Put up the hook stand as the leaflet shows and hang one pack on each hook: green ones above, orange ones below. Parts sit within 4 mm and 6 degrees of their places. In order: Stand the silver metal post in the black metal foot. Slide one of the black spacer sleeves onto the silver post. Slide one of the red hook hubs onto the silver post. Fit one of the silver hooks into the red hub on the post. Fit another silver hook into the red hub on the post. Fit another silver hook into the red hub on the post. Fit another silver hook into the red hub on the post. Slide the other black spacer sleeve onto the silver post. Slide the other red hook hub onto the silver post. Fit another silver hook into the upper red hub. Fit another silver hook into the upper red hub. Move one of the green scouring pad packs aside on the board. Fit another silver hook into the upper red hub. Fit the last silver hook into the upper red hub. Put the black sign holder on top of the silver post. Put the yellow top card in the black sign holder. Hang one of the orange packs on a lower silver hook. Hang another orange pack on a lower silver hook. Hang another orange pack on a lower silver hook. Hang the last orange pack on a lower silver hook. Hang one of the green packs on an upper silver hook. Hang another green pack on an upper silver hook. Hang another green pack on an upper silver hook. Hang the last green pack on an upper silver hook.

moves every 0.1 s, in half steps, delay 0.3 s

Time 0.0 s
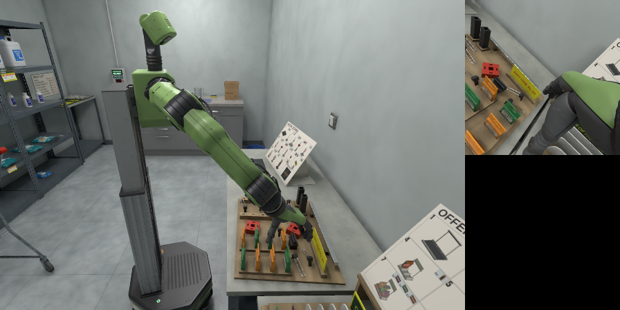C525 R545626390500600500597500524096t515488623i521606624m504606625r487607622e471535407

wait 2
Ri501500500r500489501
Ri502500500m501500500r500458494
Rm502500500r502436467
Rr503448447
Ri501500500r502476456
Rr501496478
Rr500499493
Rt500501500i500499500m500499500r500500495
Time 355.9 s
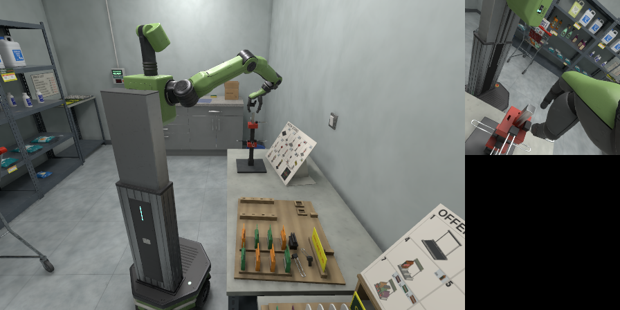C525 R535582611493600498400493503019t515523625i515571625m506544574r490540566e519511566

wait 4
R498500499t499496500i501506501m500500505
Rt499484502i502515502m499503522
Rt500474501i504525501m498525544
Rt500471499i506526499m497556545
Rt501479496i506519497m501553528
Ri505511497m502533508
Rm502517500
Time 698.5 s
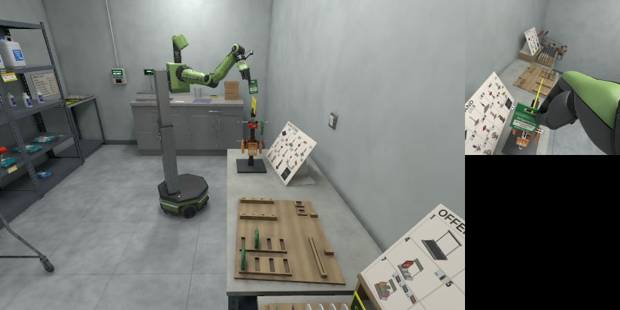C525 R528545636532595496496497400000t515540625i516553626m506545564r490542557e464549687

R497546500e500544500
R496546502e500544500
R497546503e500544500
R499546502e500544500
R499544502e500544500
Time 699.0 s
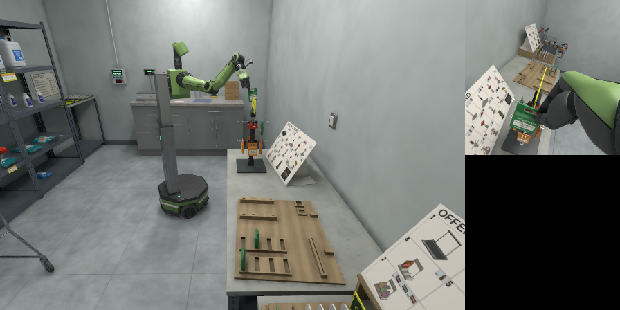C525 R528557636532595496496497400000t515540625i516553626m506545564r490542557e464562687

R499536502e500542500
R496522502e500528500
hold
hold
hold
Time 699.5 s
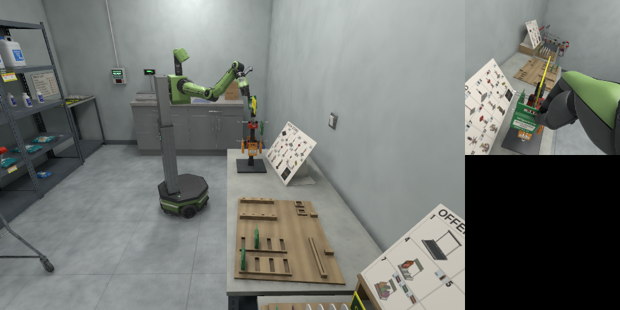C525 R528569636533594496496497400000t515540625i516553626m506545564r490542557e464574687

hold
R503504500
R506522500499502504500
R507542498499506510500
R508562496500508513500
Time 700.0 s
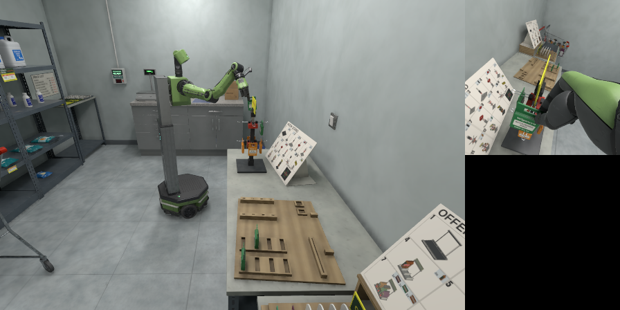C525 R527570636533594496496497400000t515540625i516553626m506545564r490542557e464576687

R508578496500508516500
R504586495499510517500
R500582494499510517500
R495564493498508514500
R494542495498506509500
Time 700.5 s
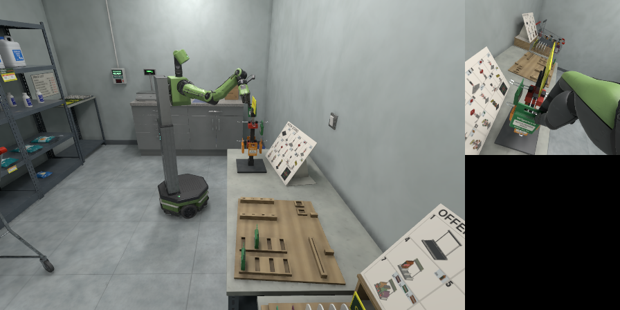C525 R529583636524597494492496400000t515540625i516553626m506545564r490542557e464580688

R496520499
hold
hold
hold
R501498490502494501500
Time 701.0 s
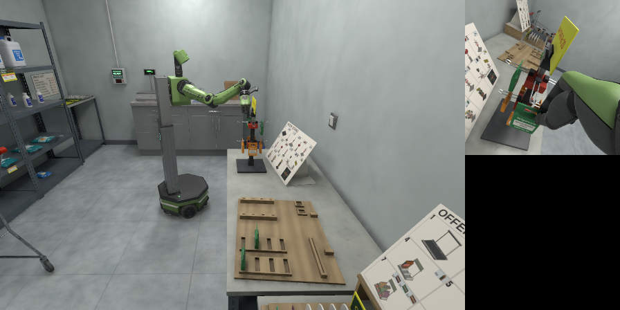C525 R528598634513599492485493401000t515540625i516553626m506545564r490542557e464584688

R500496479502490501500
R499498473501494498500
R499500473501496496500
R501502474
R501502474498498496500
R501502474498498496500
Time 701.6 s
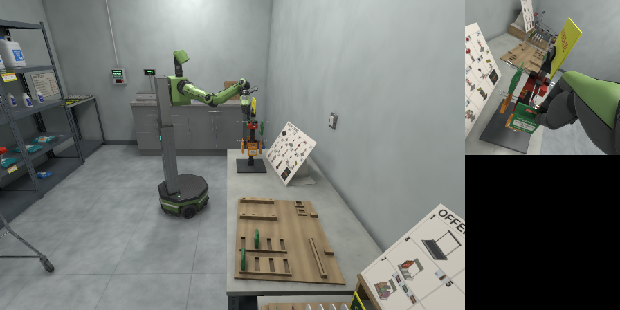C525 R528598630513599493490495401000t515540625i516553626m506545564r490542557e464583688

R501502474500498494500
R501502474500496494500
R501504477
R500502487498498499500
hold
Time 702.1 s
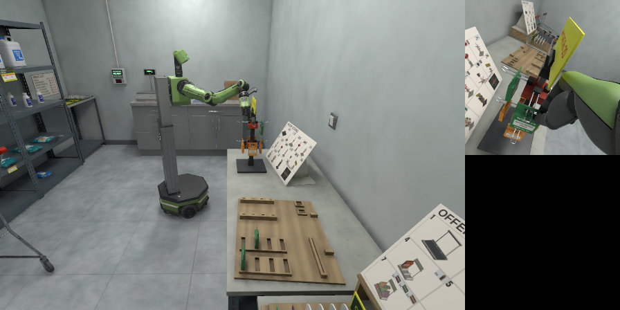C525 R528599623517598494492495400000t515540625i516553626m506545564r490542557e463580687

hold
hold
R500500500
hold
R500500497500498500500
R500502497
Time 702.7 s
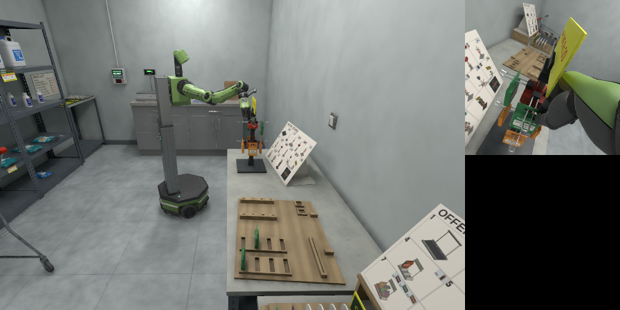C525 R528599620518598493494494400000t515540625i516553626m506545564r490542557e463579687

hold
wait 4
R498500499
hold
hold
hold
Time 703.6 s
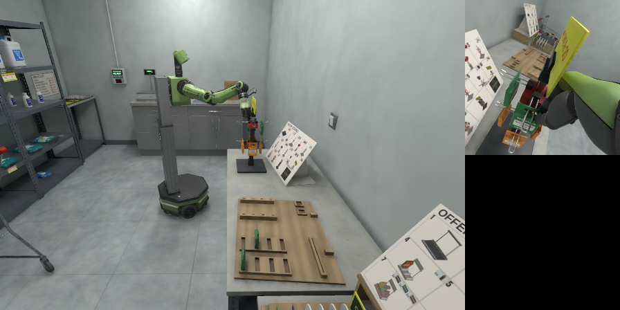C525 R528600619518598494494494400000t515540625i516553626m506545564r490542557e463579687

Rt501505499i501496499
Rt501500500i500501500
Rt500499500i500502500
Rt500497499i499503500
Rt500497499i499505500
Rt500493500i498511500m500499502r500499502
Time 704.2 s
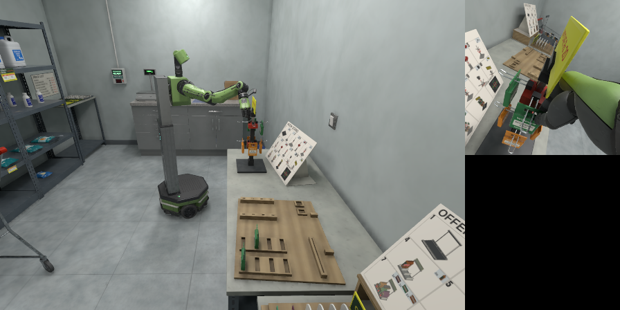C525 R528600619518598494495494400000t515539625i517553626m506545564r490542557e463579686

Rt500491500i498517500m500499505r500499505
Rt500495500i499512500m500500506r500498506
Ri500503499m500500502r500499506
Rt500501500m500500502
Rt500501500m500500502r500500503
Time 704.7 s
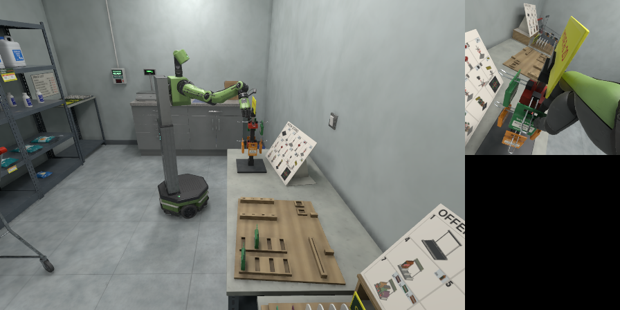C525 R528600619518598494494494400006t515532625i515560626m506544567r490541559e463579686

hold
R499494502m500500502
R497484503m500500502
R495474503498498499500m500500502
R493464502m500500502
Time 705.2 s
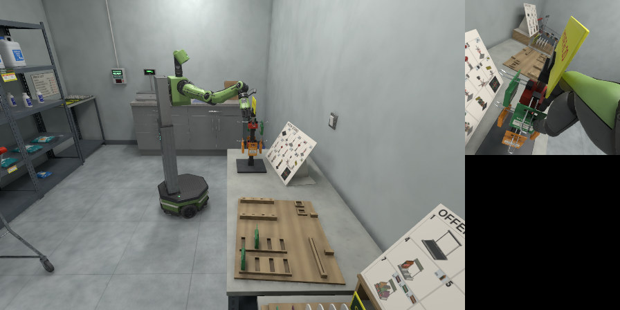C525 R528600619518598494494494400009t515530625i515564625m506544571r490540566e463579686

R490458502498498496500
R492454504500498494500
R492460504498498496500i500499500
R493468502
R496480502498500499500
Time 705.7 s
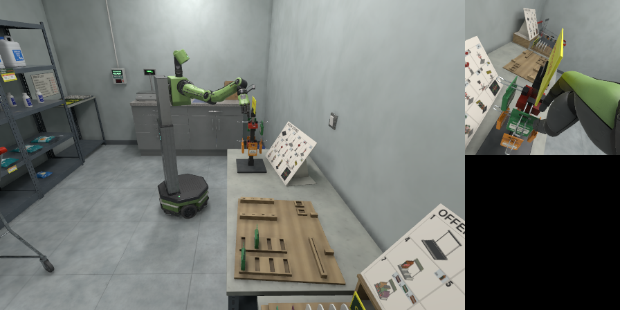C525 R527592620520598493496493400008t515530625i516564625m507544574r490540566e462578685

hold
hold
hold
R492472504498498496500
R486450507498496493500
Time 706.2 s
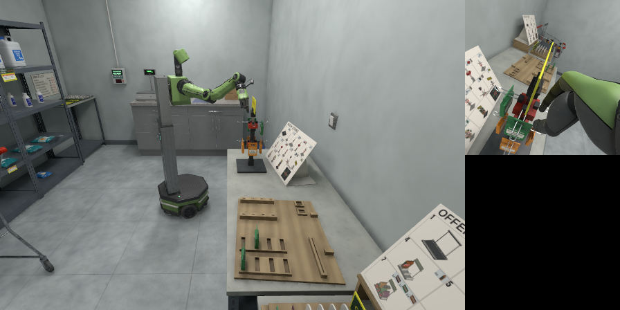C525 R525585620522597492496492400008t515530625i516563625m507544574r490540566e461575685

R488460505
hold
hold
R503502500500500500500
hold
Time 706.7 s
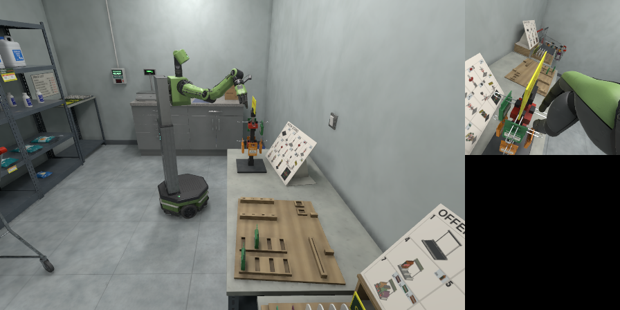C525 R523578621526596491498491400008t515530625i516563625m507544574r490540566e460575684

hold
Rt500499500i500502501m500500501
Rt500490502i500513502m499500509
Rt499475502i502527502m498514535
Rt500467500i505534499m498542547
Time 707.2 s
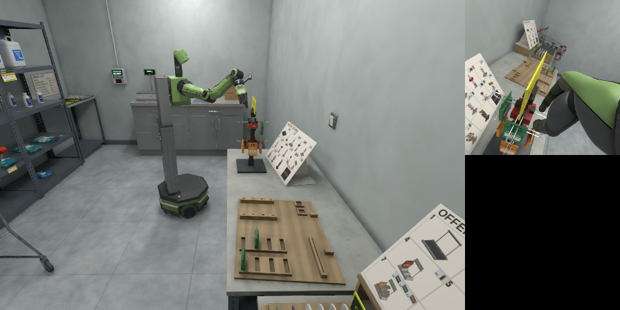C525 R524578621526596491498492400008t515530625i516563625m507544574r490540566e460575684

Rt500468497i506529497m499555540
Rt501479496i506518496m502545517
Ri504508498m502527502
Rm502513499
R500498500i501501500
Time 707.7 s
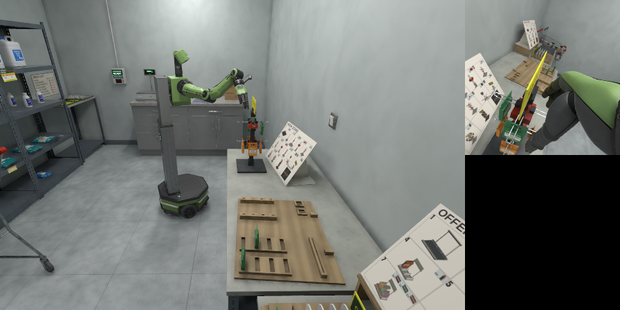C525 R524578621526596491498492400084t515495625i521601626m504587625r490540566e460575684

Rt500499500
hold
hold
hold
B500500498
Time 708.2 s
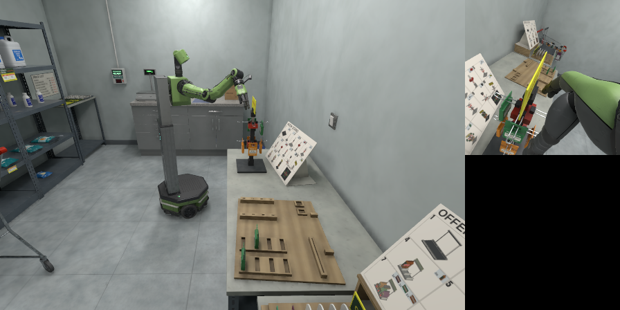C525 R524578621526596491498491400096t515488623i524606624m507606625r490540566e460575684

B500500494
B500500487
B500500480
B500500474
R497500497 B500500468
B500500462
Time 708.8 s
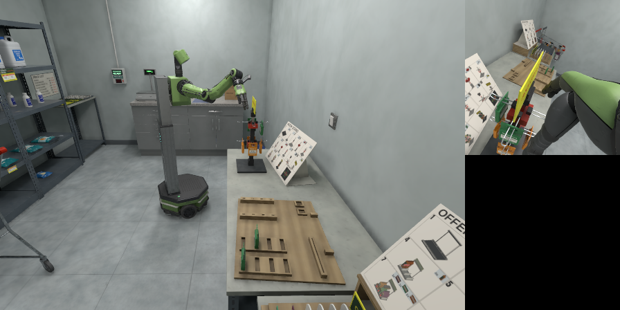C525 R521578618526596491496491400096t515488623i524606624m507606625r490540566e459575682

B500500456
B500500451
B500500445
R497498500 B500500440
B500500436
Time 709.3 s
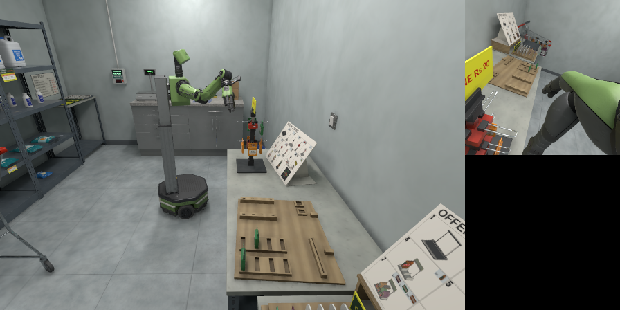C525 R499578600524596488483491402096t515488623i524606624m507606625r490540566e445575672

B500500432
B500500428
B500500425
R497500500 B500500422
B500500419
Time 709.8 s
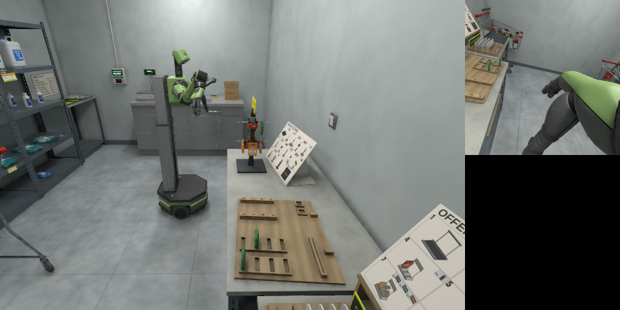C525 R454578577521596483461492408096t515488623i524606624m507606625r490540566e418574659

B500500417
B500500416
B500500415
B500500414
B500500415
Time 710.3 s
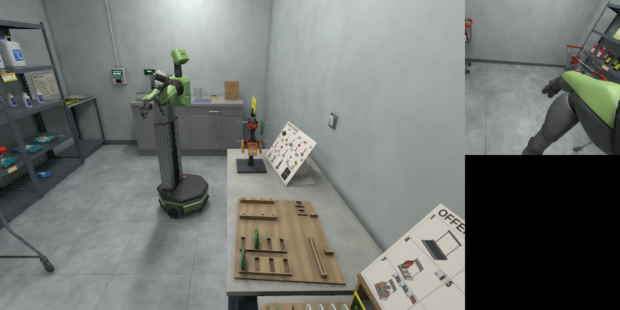C525 R383578562514596477434492426096t515488623i524606624m507606625r490540566e372574651

B500500415
B500500416
B500500418
R502498501 B500500420
B500500422
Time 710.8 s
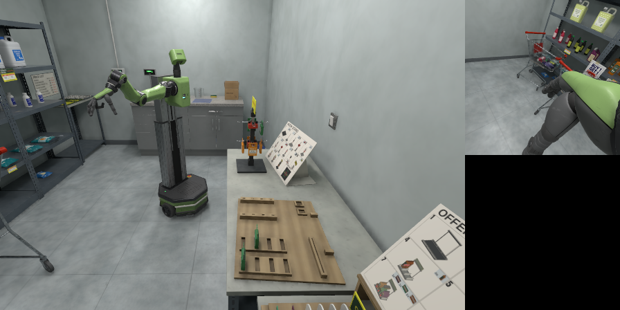C525 R319578568507596474415492448096t515488623i524606624m507606625r490540566e338574656

B500500425
B500500429
B500500434
B500500439
B500500443
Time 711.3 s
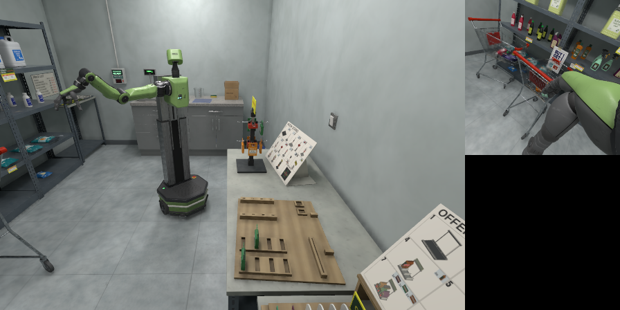C525 R259578594499596473404492475096t515488623i524606624m507606625r490540566e303574672

R503500500 B500500448
B500500454
B500500460
R504498498 B500500465
B500500471
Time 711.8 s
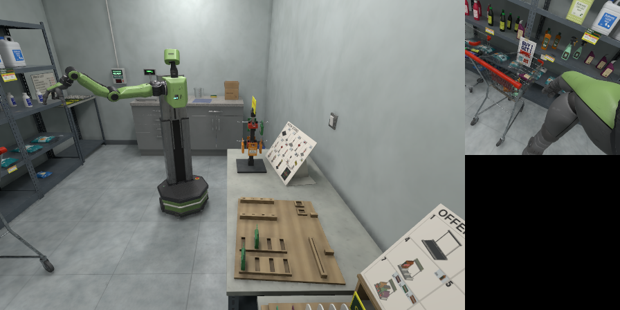C525 R219578624493596474400492497096t515488623i524606624m507606625r490540566e280574690

B500500477
R501500498 B500500484
R503500497 B500500491
B501500497
B505500500
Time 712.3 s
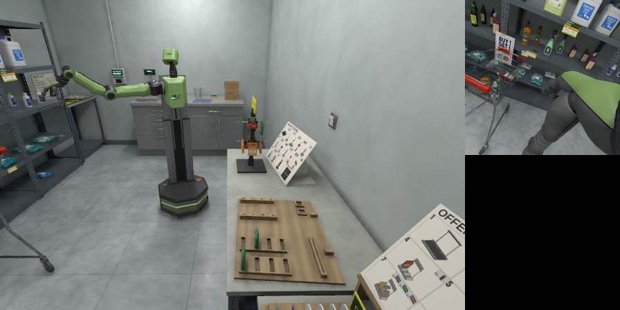C525 R201578645489596475401492510096t515488623i524606624m507606625r490540566e269574703

B512500501
R503500497 B520500501
B529500500
B536500500
B542500500
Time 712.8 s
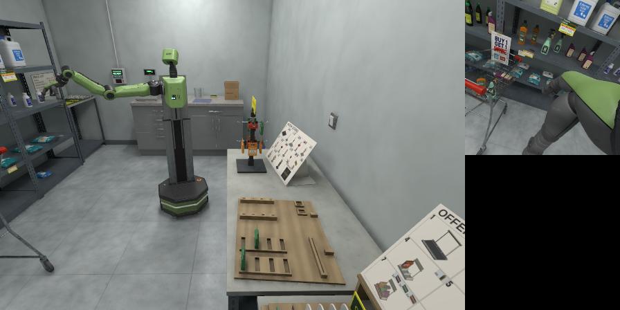C525 R200578645489596475401492511096t515488623i524606624m507606625r490540566e269575702

B548500500
B554500500
B560500500
B563500500
B567500500
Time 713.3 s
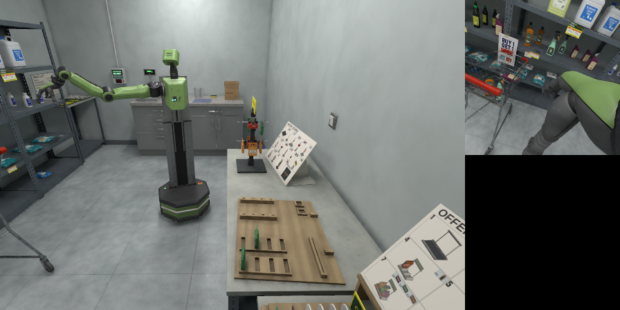C525 R206578626489596475401492511096t515488623i524606624m507606625r490540566e275575683

B569500500
B571500500
B572500500
B571500500
B570500500
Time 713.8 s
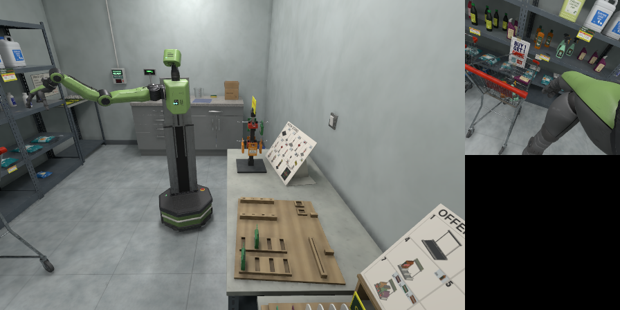C525 R216578592489596475401492511096t515488623i524606624m507606625r490540566e285575650

B568500500
B565500500
B562500500
B557500500
B552500501
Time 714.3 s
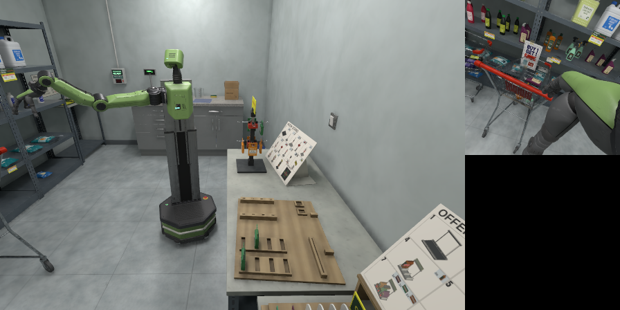C525 R228578556489596475401491511096t515488623i524606624m507606625r490540566e297575613

B547500501
B540500500
B533500500
B525500500
B517500500
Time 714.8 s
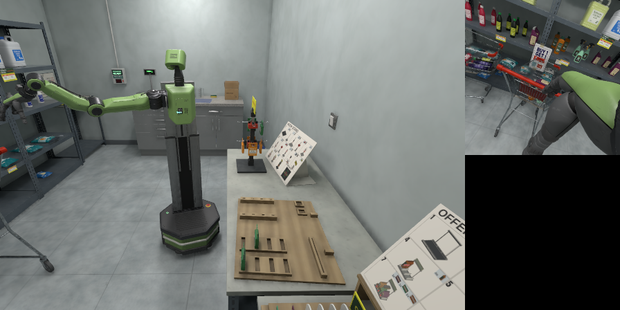C525 R237578527489596475401491511096t515488623i524606624m507606625r490540566e306575584

B510500500
B504500501
B500500507
B499500515
B499500525
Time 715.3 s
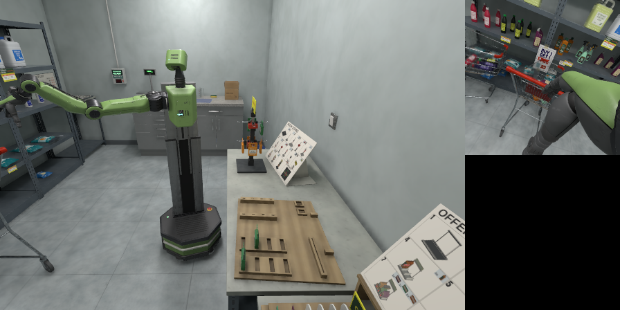C525 R241578515489596475401491511096t515488623i524606624m507606625r490540566e310575573

R504500495 B500500533
R505500494 B500500541
B500500548
B500500556
R503498500 B500500562
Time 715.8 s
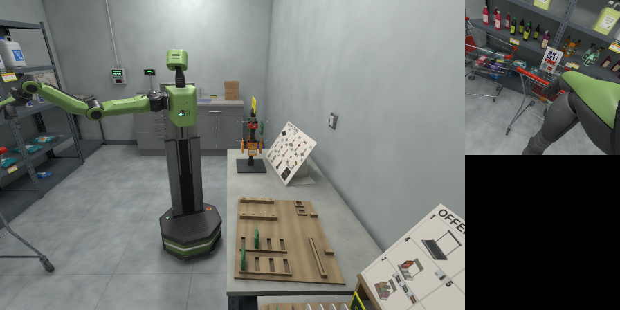C525 R250578504491596474400492504096t515488623i524606624m507606625r490540566e315575566

B500500566
B500500571
B500500576
R503498500 B500500579
B500500581
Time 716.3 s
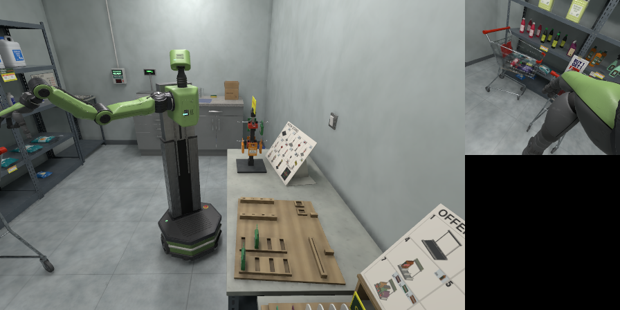C525 R286578472496596473402491483096t515488623i524606624m507606625r490540566e336575546

B500500582
R502498501500498500500 B500500583
B500500583
B500500581
B500500579
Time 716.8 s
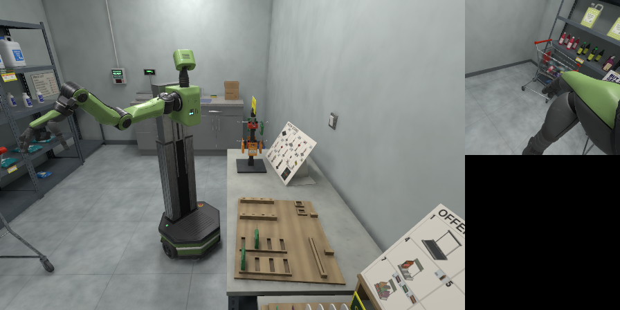C525 R344578442504596473411491455096t515488623i524606624m507606625r490540566e370575527

B500500576
B500500571
R497500500 B500500566
B500500560
R497498500 B500500555
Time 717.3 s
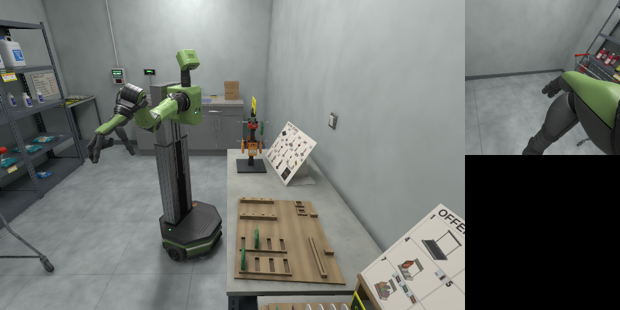C525 R416578430513596476431492428096t515488623i524606624m507606625r490540566e416575519

B500500548
B500500540
R497500500500502500500 B500500531
B500500523
R496498499 B500500515
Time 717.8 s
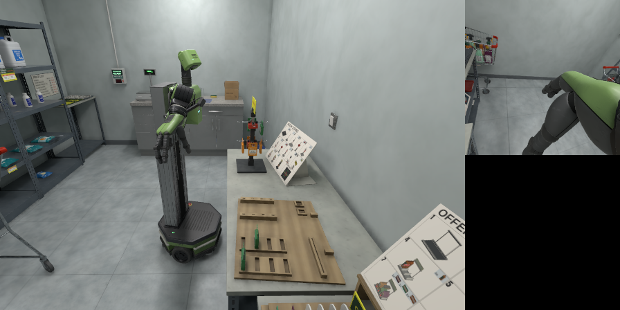C525 R458578434517596479446491416096t515488623i524606624m507606625r490540566e437575521

R496498499
hold
hold
hold
hold
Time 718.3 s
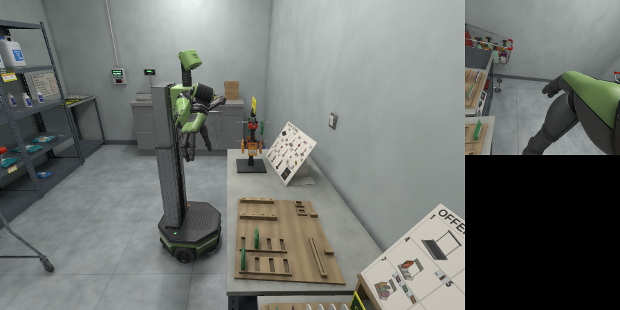C525 R474578438519596480452491413096t515488623i524606624m507606625r490540566e447575523

hold
R500502500
R500508500e500510500
R499520502e500522500
R500532503e500534500
R502542501e500540500
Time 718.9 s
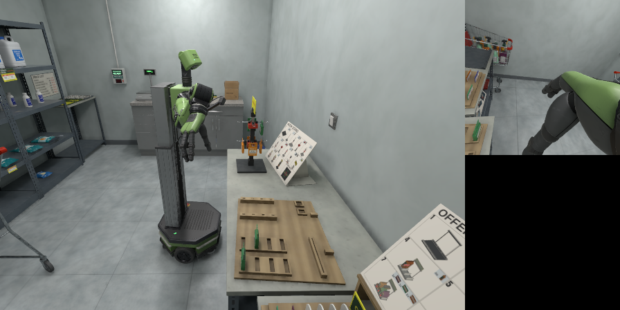C525 R474578438519596480452491413096t515488623i524606624m507606625r490540566e447575523

R500550500e500544500
R499554502e500546500
R499550502e500546500
R500548503e500544500
R500544503e500544500
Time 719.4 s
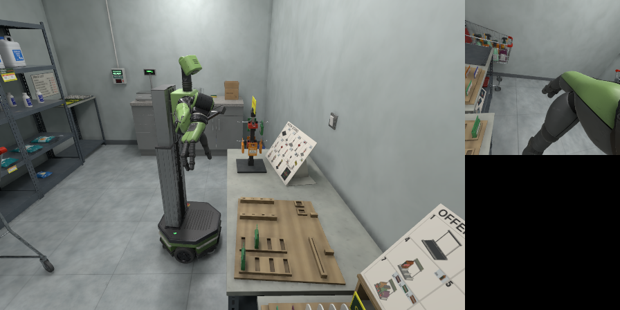C525 R474588438518596481452492413096t515488623i524606624m507606625r490540566e447584523

R499546504e500544500
R497546503e500544500
R499544502e500544500
R499546502e500544500
R499546502e500544500
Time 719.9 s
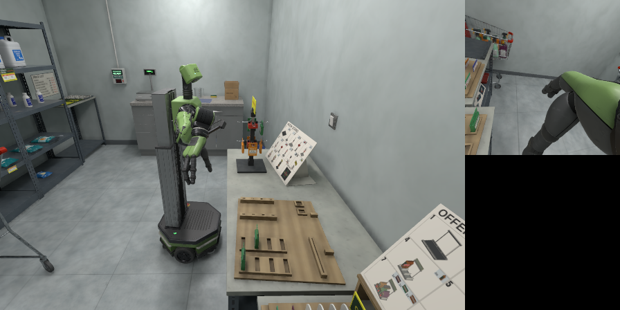C525 R474602438518597481452492413096t515488623i524606624m507606625r490540566e447599523

R499546502e500544500
R499544502e500544500
R500546503e500544500
R500544503e500544500
R500538503e500542500
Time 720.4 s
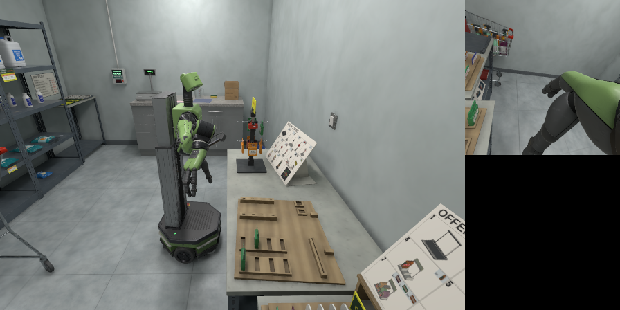C525 R474613438518596481452492413096t515488623i524606624m507606625r490540566e447609523

R499526502e498534499
R499514502e498520499
hold
hold
hold
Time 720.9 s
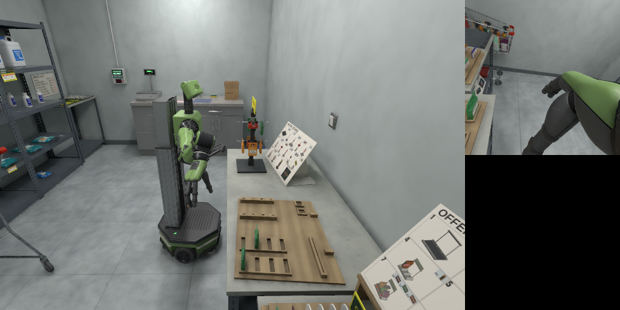C525 R474624438519596480452491413096t515488623i524606624m507606625r490540566e447620523

hold
R507500498498494506500t500503501i500497501m500496500
R514500496493486512500t500511501i500489501m500488500
R522502495490480518500t500511501i500489501m500487500
R526504493488476521500t500513500i500488500m500488500
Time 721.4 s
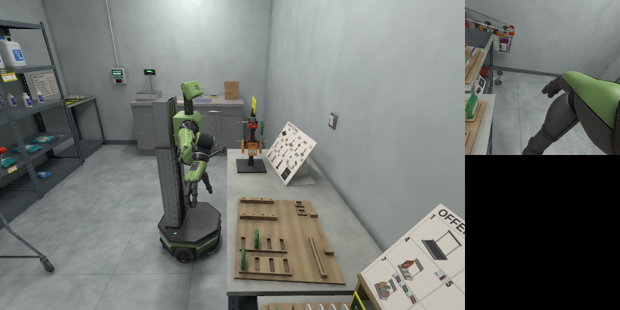C525 R474625438518596480452491412096t515488623i524606624m507606625r490540566e447621523

R529504493486476522500t500511500i500489500m500488500
R528504495486476522500t500513500i500489500m500488500
R528504495488476524500t500515500i500489500m500488500
R528504495488476524500t500513500i500489500m500488500
R529504496488476524500t500510500i500488500m500488500
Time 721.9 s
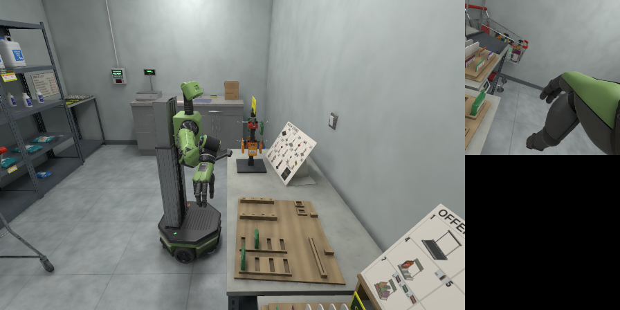C525 R479625436505596473474475407068t515505624i524588626m507588625r490540566e448624524

R533506499488476524500t500509500i500488500m500488500
R533506499488476524500t500509500i500492500m500495500
R531508500488476524500t500504500i500494500m500495500
R530508499487476525500t500503500i500496500m500497500
R530508499487476525500i500498500m500499500
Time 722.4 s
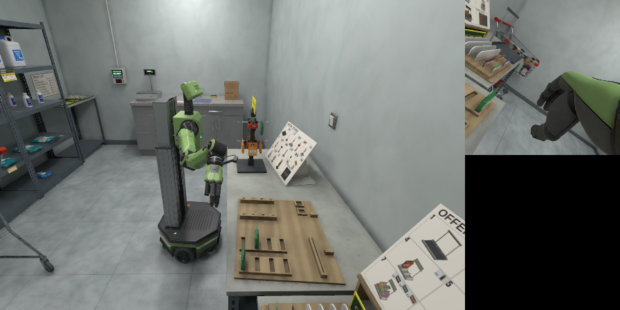C525 R487626434491592462502462408033t515522624i524570626m507569625r490540566e449627524

R531508500488478524500t500506499i500496499m500497499r500500498
R533510501488478524500t500502500i500499500m500499500r500501500
R531510503487478525500t500505499i500497499m500497499r500500499
R531512503487478525500t500499500i500502500m500500501r500500501
R530512504487478525500
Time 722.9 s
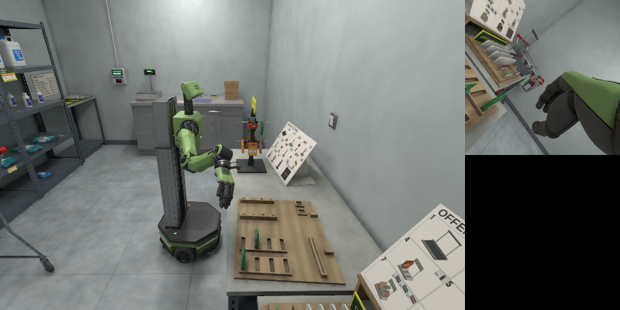C525 R495628433479582447535455418020t515529624i524564625m507565625r490540565e450632525

R530512504487478525500
R532512506487478525500
R532514509487478525500
R534516510485478524500
R534516510485478524500
